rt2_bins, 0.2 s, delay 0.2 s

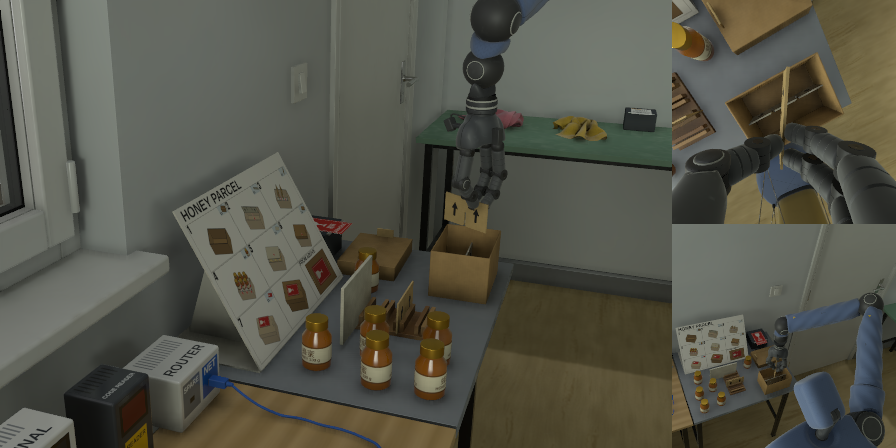R 684 -170 199, -2 -6 -100, -44 -90 6, 0, tips 0 -12 176, 15 9 177, -15 9 177. Base. Camera 349 1289 661, 38 -86 -33, -91 -41 2

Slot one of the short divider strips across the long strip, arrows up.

0 127 120 120 129 128 137 254 128 128 128 128 128 128 128 128 128 128 128 128
